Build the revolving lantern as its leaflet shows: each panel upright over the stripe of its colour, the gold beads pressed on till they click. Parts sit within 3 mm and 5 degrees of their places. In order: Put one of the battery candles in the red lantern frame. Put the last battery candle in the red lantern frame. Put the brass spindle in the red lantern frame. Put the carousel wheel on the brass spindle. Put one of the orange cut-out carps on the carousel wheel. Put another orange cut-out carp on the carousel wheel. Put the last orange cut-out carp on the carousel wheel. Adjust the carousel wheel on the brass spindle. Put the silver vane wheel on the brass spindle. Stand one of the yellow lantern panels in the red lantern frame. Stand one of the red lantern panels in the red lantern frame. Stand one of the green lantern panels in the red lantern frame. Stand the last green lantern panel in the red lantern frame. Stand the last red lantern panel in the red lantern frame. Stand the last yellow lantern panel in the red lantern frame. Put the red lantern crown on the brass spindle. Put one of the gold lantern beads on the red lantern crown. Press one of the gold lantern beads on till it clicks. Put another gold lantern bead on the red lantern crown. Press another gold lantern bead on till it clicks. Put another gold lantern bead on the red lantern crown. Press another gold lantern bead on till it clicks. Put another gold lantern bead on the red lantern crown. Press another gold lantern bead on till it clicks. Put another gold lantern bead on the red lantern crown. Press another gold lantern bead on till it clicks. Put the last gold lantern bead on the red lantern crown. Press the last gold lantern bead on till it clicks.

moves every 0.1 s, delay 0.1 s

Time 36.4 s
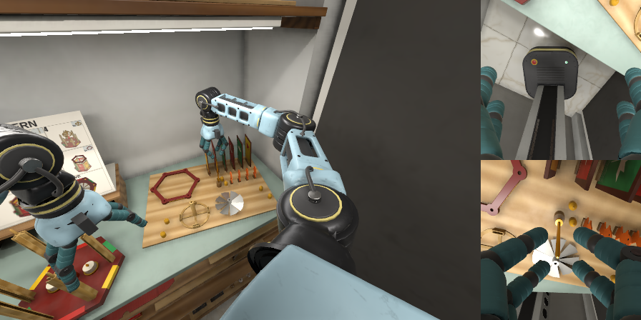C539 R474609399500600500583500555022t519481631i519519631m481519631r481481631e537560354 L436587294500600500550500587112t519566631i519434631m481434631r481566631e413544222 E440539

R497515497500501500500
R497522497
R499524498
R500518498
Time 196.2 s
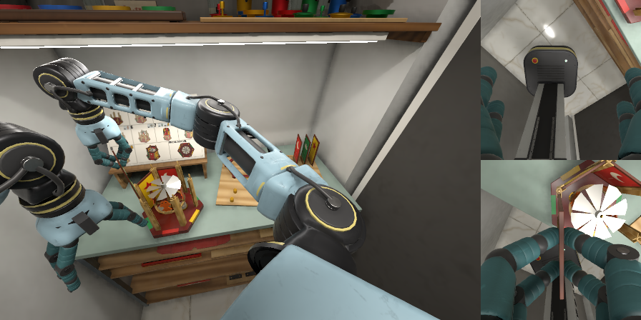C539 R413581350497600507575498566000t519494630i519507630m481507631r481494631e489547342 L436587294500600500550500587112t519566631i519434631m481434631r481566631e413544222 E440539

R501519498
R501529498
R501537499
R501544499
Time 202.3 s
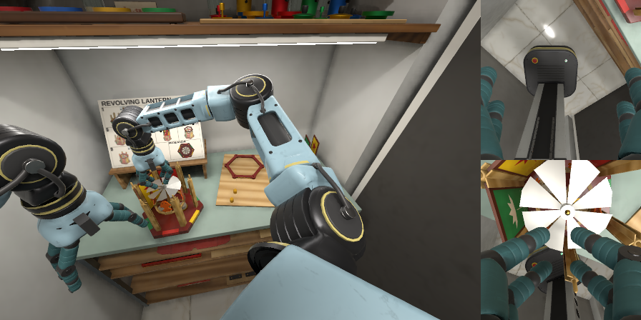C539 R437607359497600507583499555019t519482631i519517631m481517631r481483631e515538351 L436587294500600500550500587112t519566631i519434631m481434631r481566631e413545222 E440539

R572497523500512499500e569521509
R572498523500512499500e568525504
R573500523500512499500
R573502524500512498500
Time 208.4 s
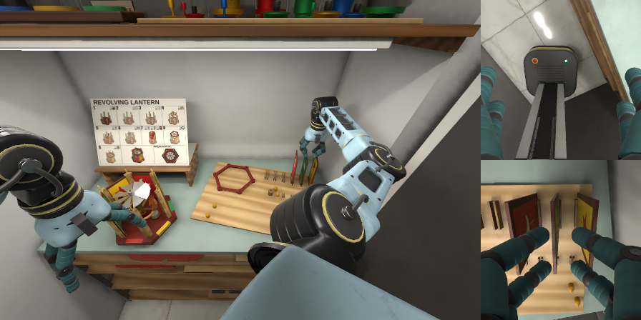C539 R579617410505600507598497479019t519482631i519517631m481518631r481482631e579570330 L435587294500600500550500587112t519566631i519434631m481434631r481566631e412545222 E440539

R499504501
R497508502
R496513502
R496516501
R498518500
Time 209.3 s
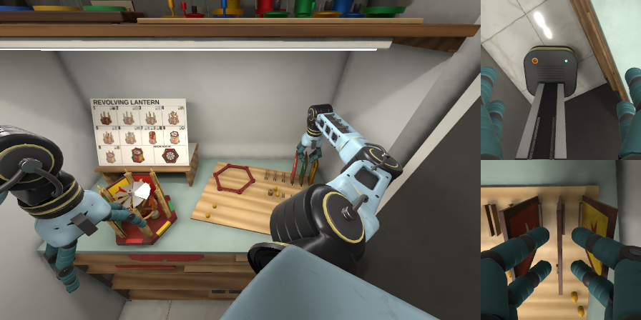C539 R577625411505600507598497479019t519482631i519517631m481518631r481482631e578572330 L435587294500600500550500587112t519566631i519434631m481434631r481566631e412545222 E440539

hold
hold
Rt500505500i500495500m500495500r500505500
hold
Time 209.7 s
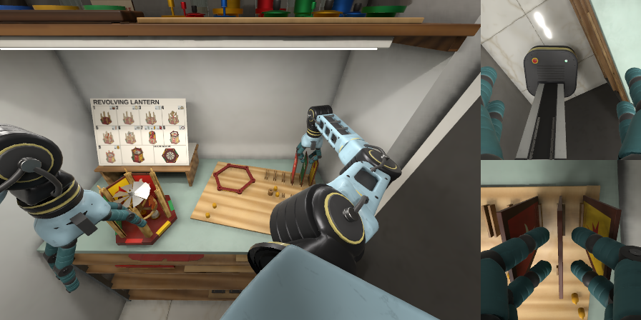C539 R577626411505600507598497479018t519483631i519517631m481517631r481483631e578572330 L435587294500600500550500587112t519566631i519434631m481434631r481566631e412545222 E440539

Rt500505500m500495500
Rt500505500i500495500m500495500r500505500
Rt500505500i500495500m500495500r500505500
Rt500505500i500495500m500495500r500505500
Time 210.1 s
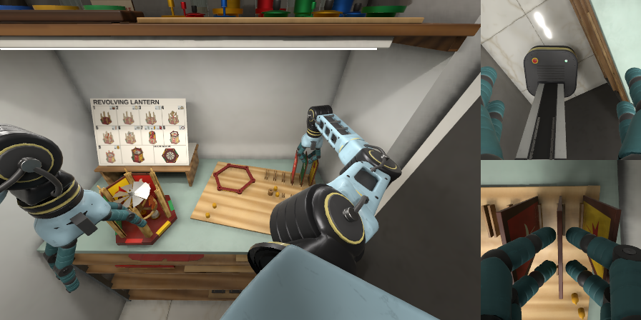C539 R577626411505600507598497479005t519490631i519511631m481511631r481489631e578572330 L435587294500600500550500587112t519566631i519434631m481434631r481566631e412545222 E440539

Rt500506500i500495500m500495500r500505500
Rt500501500i500499500m500494500r500505500
Rt500506497i500492496m500491496r500508496
Rt500515491i500477486m500477486r500522487
Rt500524485i500466476m500466475r500533476
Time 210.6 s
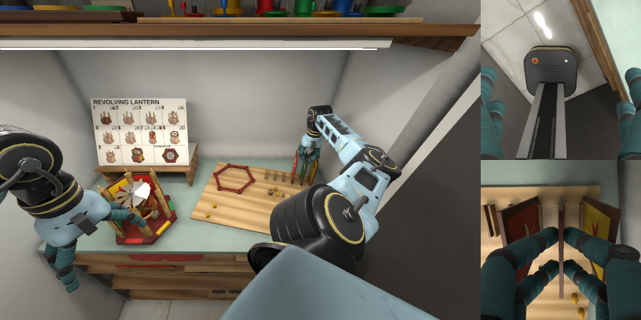C539 R577626411505600507598497479000t519493631i519508631m481508631r481493631e578572330 L435587294500600500550500587112t519566631i519434631m481434631r481566631e412545222 E440539

Rt500525484i500464473m500464472r500535473
R501497498
R501490498
R500481498r500534474
R500470499
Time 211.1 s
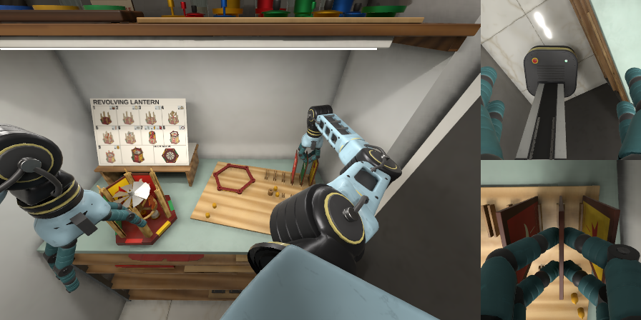C539 R577624411505600507598497479000t519494630i519507630m481507631r481494630e578572330 L435587294500600500550500587112t519566631i519434631m481434631r481566631e412545222 E440539

R500462499
R500463499
R500469498
R500480498
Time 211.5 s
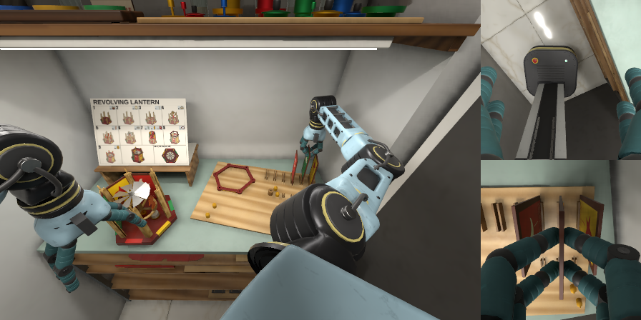C539 R577614411505600508598497479000t519494630i519507630m481507631r481494630e578568331 L435587294500600500550500587112t519566631i519434631m481434631r481566631e412545222 E440539

hold
hold
hold
hold
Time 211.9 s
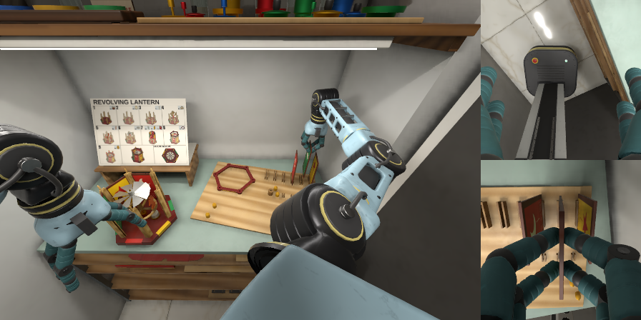C539 R577610411505600507598497479000t519494630i519507630m481507631r481494630e578568331 L435587294500600500550500587112t519566631i519434631m481434631r481566631e412545222 E440539

Re497504502
Re495509503
Re492515504
Re490518505
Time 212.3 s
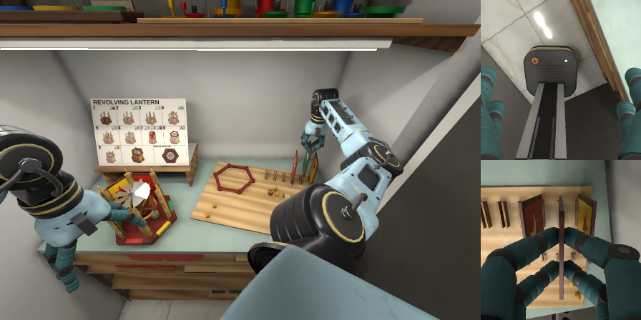C539 R577610411505600507598497479000t519494630i519507630m481507631r481494630e577570332 L435587294500600500550500587112t519566631i519434631m481434631r481566631e412545222 E440539

Re488520505
Re488518505
hold
hold
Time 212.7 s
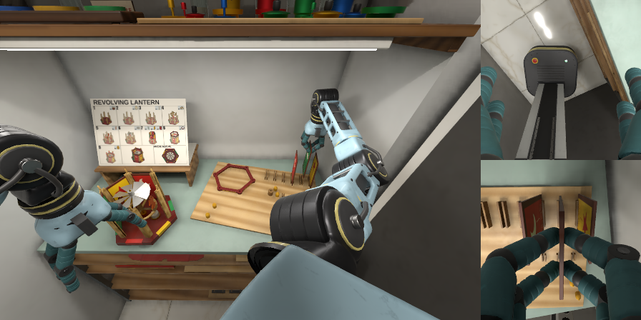C539 R577611411505600507598497479000t519494630i519507630m481507631r481494630e574576333 L435587294500600500550500587112t519566631i519434631m481434631r481566631e412545222 E440539

hold
hold
hold
R500489498
R500476498e502486503
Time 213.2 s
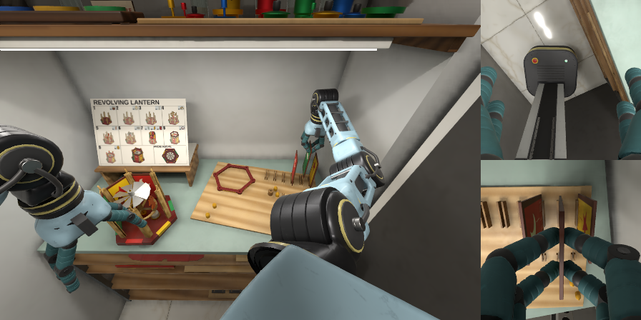C539 R577611411505600507598497479000t519494630i519507630m481507631r481494630e574576333 L435587294500600500550500587112t519566631i519434631m481434631r481566631e412545222 E440539

R500457498e503474506
R500443498t500523486m500464472e502465508
R500435498e499460511
R499434498e495460513
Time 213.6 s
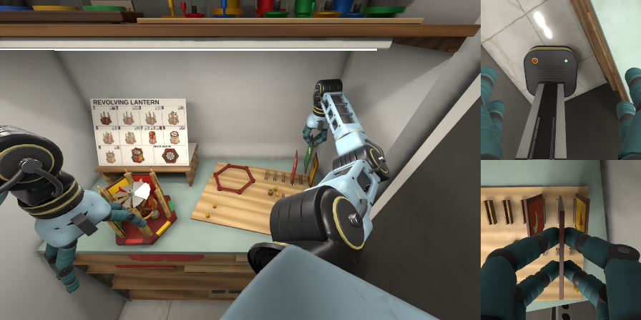C539 R578595411505600508598497479000t519494630i519507630m481507631r481494630e575567335 L435587294500600500550500587112t519566631i519434631m481434631r481566631e412545222 E440539

R498444498e493466512
R496457499e493473510
R490473497500498500500e497483504
R484486494500496500500e502491498
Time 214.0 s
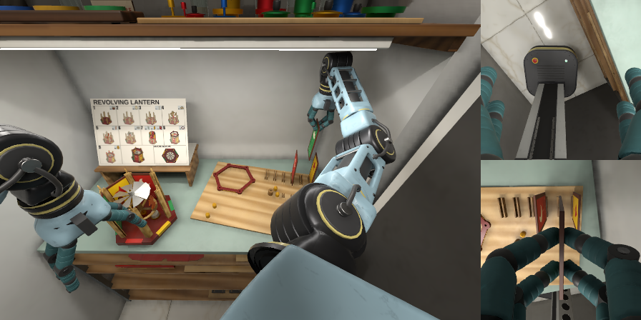C539 R577581411504600507598497479000t519494630i519507630m481507631r481494630e573558337 L435587294500600500550500587112t519566631i519434631m481434631r481566631e412545222 E440539

R477494492500493501500e506495495
R472498490500492501500e508496493
R466499489500491502500e508494493
R461499488500489502500e507491492 Le501499501
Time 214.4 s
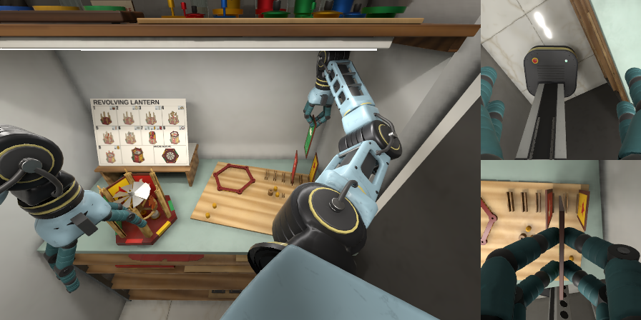C539 R570579409504600508599497486000t519494630i519507630m481507631r481494630e575557335 L435587294500600500550500587112t519566631i519434631m481434631r481566631e412545222 E440539

R454499487500488502500e506486493
R448499485500486501500e504482495
R440499483500484501500e501480497
R434499482500482501500e497479501
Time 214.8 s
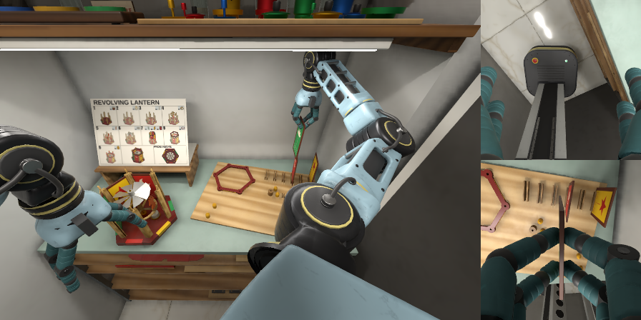C539 R556579406502600509600498499000t519494630i519507630m481507631r481494630e577552333 L435587294500600500550500587112t519566631i519434631m481434631r481566631e412544222 E440539

R428500480499481501500e491483507
R424500480499480501500
R422501479499480501500
R421500479499480502500
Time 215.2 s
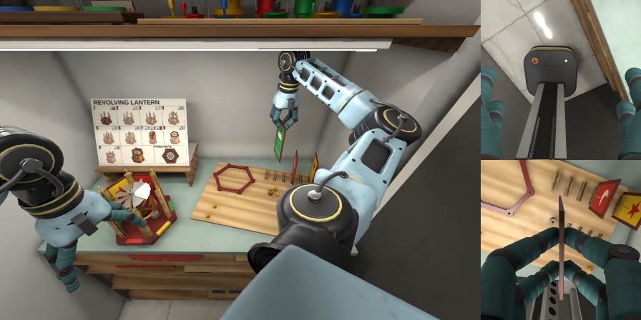C539 R534579400501600509598497519000t519494630i519507630m481507631r481494630e574548336 L435587294500600500550500587112t519566631i519434631m481434631r481566631e412544222 E440539

R420500479499481502500
R420499479500481501500
R420499479500482501500
R421499479500483501500
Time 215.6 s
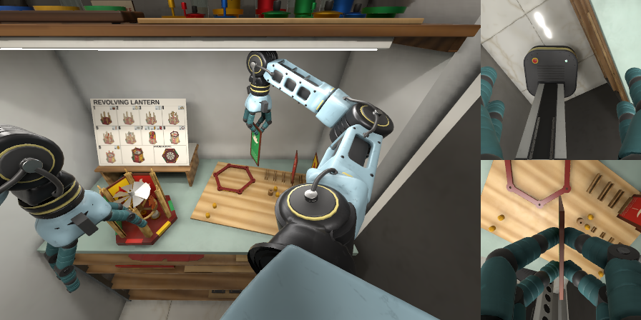C539 R509579394499600508592498538000t519494630i519507630m481507631r481494630e563551345 L436587294500600500550500587112t519566631i519434631m481434631r481566631e412544222 E440539

R421500478500484501500
R422500478500486501500e442515525
R422499477500487501500e438512520 Le501499501
R422499477500489501500e435509516
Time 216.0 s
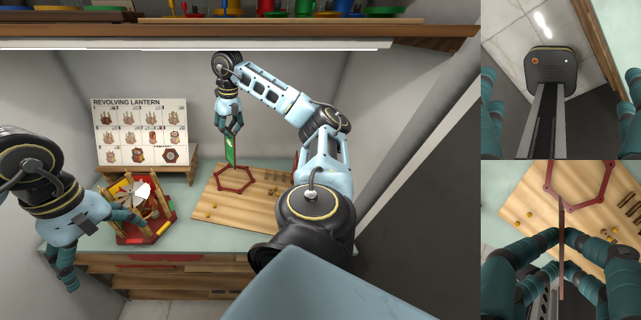C539 R485580388497600507584498553000t519494630i519507630m481507631r481494630e546556352 L436587294500600500550500587112t519566631i519434631m481434631r481566631e412544222 E440539

R422499477500491501500e434505511
R421499476500493500500e434496506 Le501500501
R422499475e436488501 Le501500501
R423499474e438483495
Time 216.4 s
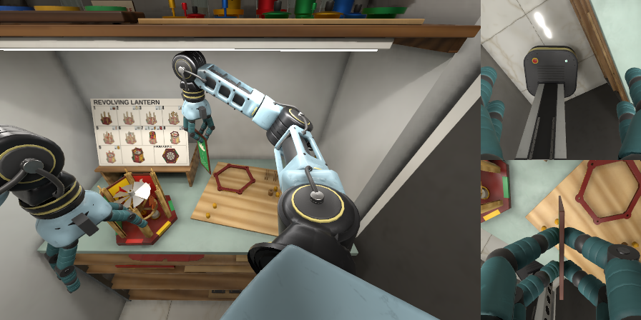C539 R460580381497600506579499561000t519494630i519507630m481507631r481494630e526556355 L436587294500600500550500587112t519566631i519434631m481434631r481566631e413544222 E440539

R426498474502501501500
R429498474502504501500
R439498477501507501500t500522486m500464470r500534473
R449499479501508501500
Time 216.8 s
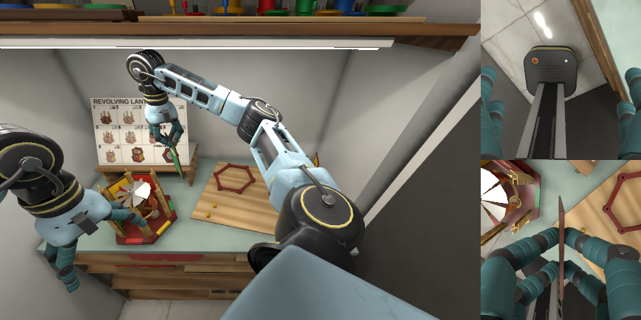C539 R437579374497600507579498561000t519494630i519507630m481507631r481494630e506551352 L436586294500600500550500587112t519566631i519434631m481434631r481566631e413543222 E440539

R462499484501507501500
R473500487501506501500
R481499491501505501500
R486499492500504501500
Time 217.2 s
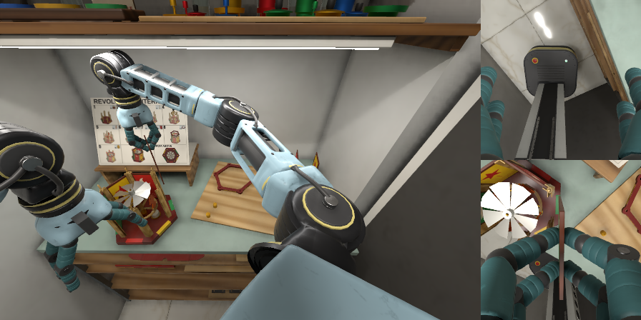C539 R425579369498600507584498555000t519494630i519507630m481507631r481493630e497549347 L436586294500600500550500587112t519566631i519434631m481434631r481566631e413543222 E440539

R491499495
hold
hold
R500499498501500501500
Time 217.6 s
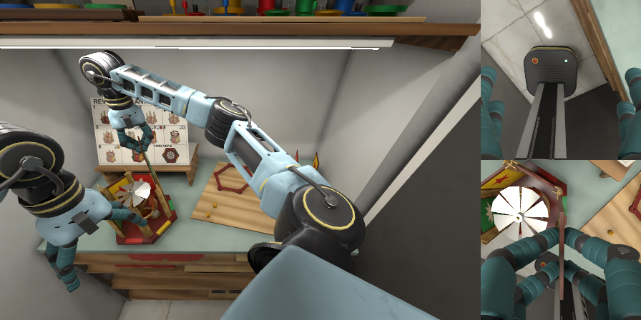C539 R422579368497600507585499552000t519494630i519507630m481507631r481493630e494549346 L436586294500600500550500587112t519566631i519434631m481434631r481566631e413543222 E440539

R501499498
hold
hold
R502503497500500499500
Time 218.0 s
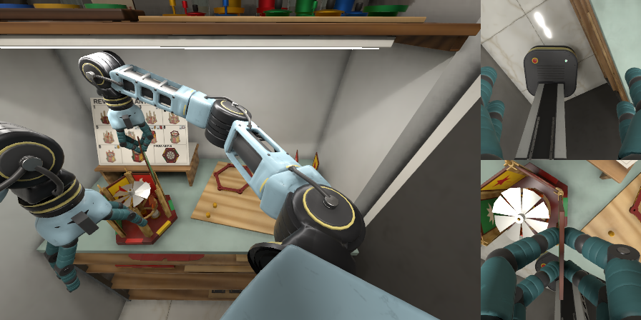C539 R422579368496600508585499552000t519494630i519507630m481507631r481493630e495549346 L436586294500600500550500587112t519566631i519434631m481434631r481566631e413543222 E440539

R502506496
R502508496500500498500
R502509497
R501513498
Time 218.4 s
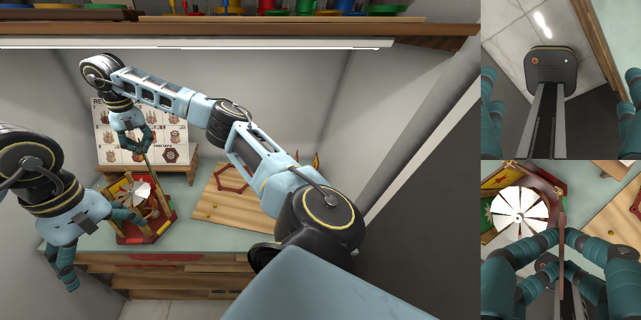C539 R422581367498600508585498552000t519494630i519507630m481507631r481493630e495550346 L436586294500600500550500587112t519566631i519434631m481434631r481566631e413543222 E440539

R501518498
R501528498
R501537498
R501544498
